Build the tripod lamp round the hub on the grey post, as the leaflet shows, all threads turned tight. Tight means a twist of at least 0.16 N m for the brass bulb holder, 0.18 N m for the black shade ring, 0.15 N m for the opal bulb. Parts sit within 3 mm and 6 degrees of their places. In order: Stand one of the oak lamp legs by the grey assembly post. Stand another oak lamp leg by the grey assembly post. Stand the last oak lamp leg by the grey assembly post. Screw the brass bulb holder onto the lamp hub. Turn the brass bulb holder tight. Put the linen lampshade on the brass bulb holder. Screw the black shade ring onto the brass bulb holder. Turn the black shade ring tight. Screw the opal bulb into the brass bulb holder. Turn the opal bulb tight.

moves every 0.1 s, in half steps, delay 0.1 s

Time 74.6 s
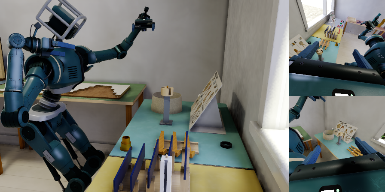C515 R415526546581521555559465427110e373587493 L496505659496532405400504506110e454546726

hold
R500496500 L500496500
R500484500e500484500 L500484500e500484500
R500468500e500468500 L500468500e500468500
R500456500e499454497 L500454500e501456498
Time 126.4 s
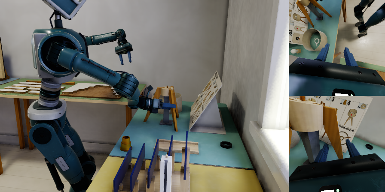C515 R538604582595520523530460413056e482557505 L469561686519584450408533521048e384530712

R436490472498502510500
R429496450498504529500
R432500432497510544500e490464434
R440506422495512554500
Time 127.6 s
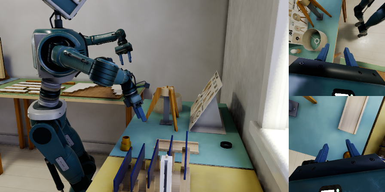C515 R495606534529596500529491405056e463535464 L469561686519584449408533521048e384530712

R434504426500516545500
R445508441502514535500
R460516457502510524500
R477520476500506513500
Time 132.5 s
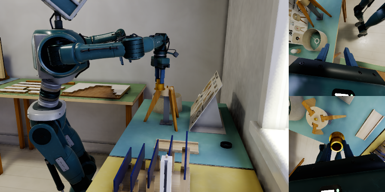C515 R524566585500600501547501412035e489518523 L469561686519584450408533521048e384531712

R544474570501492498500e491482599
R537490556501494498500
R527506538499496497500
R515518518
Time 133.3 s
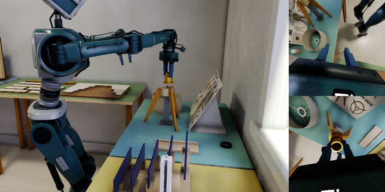C515 R534566600500600500553500415035e487518543 L469561686519584450408533521048e384530712

hold
hold
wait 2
R497504501
R492508504
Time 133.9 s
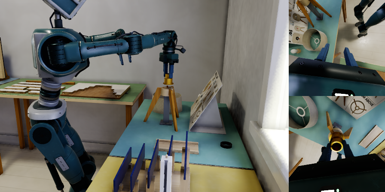C515 R534567600500600500553500415035e487518543 L469561686519584450408533521048e384530712

R493510502
R497512501
R500514500
R500512500
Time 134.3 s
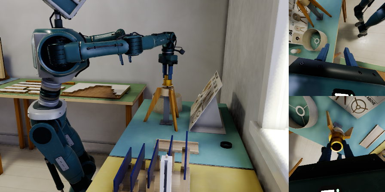C515 R533569601500600500553500415035e487520542 L469561686519584450408533521048e384530712

R500506500
R500502500
hold
hold
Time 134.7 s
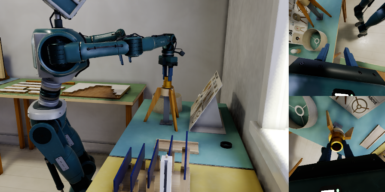C515 R533571601500600500553500415035e487520542 L469561686519584450408533521048e384530712

R500502500
R500504500
R500506500
R500506500
hold
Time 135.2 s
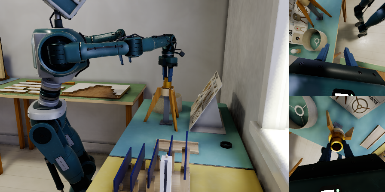C515 R533572601500600500553500415035e487521542 L469561686519584450408533521048e384530712

hold
R500504500500544500500
R500504500500588500500e500498500
R500504500500602500500
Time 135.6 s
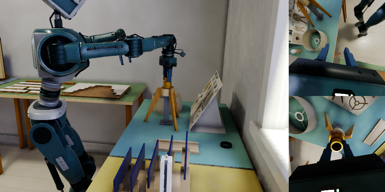C515 R533572601500600500523500403035e487521542 L469561686519584450408533521048e384530712

R500504500498604499500
R501504498498606499500e499498502
R501504498499606502500
R501504498499606502500
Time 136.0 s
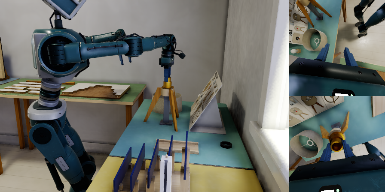C515 R533572601500600501456501410035e487520542 L469561686519584450408533521048e384530712

R499504497497606501500e499494504
R499504497497604501500
R499504497499604502500
R497504497499606502500
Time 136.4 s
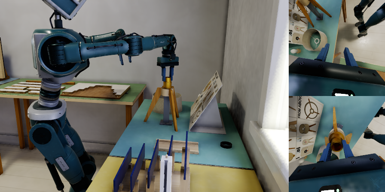C515 R533572601501600501403501478035e487520542 L469561686519584450408533521048e384530712

R497504497499606502500
R497504497499606504500e499498502
R497504497499606504500
R496504499499606502500
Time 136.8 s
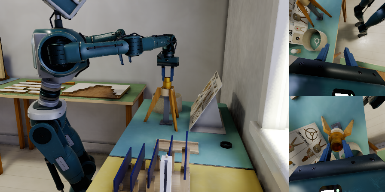C515 R533572601500600501411500546035e487520541 L469561686519584449408533521048e384530712

R496504499499604502500e501498503
R496504499499604502500
R498504499499606502500
R498504499499606502500e499500504
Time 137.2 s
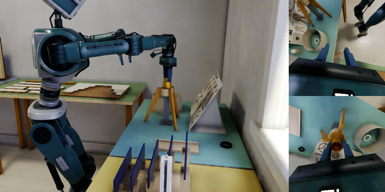C515 R533572601501600501470500595035e487519541 L469561686519584450408533521048e384529712

R498504499499606502500
R498504499499604502500e497496501
R498504499499604502500
R498504499499606502500
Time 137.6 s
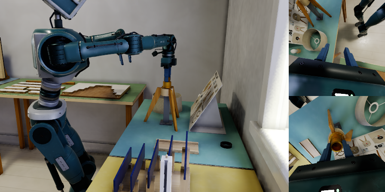C515 R533572601501600500555499583035e487518542 L469561686519584450408533521048e384530712

R496504499499606502500e499494502
R496504499499604502500
R498504499499604502500
R498504499499604502500
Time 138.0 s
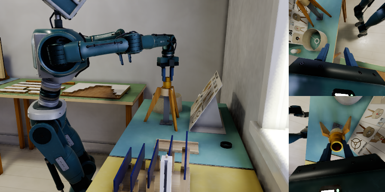C515 R533572601501600501596499528035e487517542 L469561686519584450408533521048e384530712

R498504499497598501500
R498504499497560501500e497496503
R498504499499520502500
hold
